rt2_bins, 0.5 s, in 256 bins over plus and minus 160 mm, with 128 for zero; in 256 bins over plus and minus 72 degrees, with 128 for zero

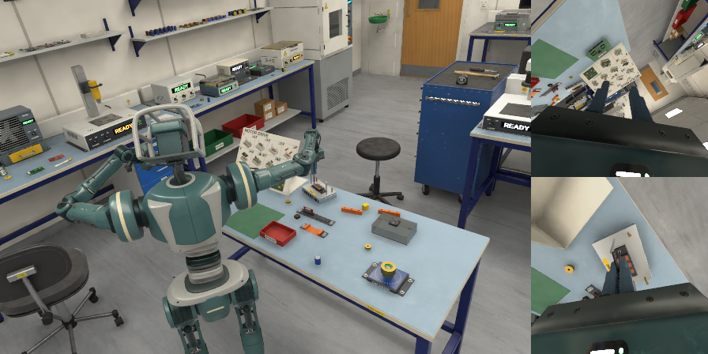R 428 -670 902, -1 0 -100, 0 -100 0, 3. L 502 54 1140, 49 -68 -55, 76 3 65, 36. Base. Camera -1157 7 1883, 84 -22 -50, -32 -94 -12

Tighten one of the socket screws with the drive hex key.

0 128 128 130 128 128 117 254 128 128 128 128 128 128 172 128 128 128
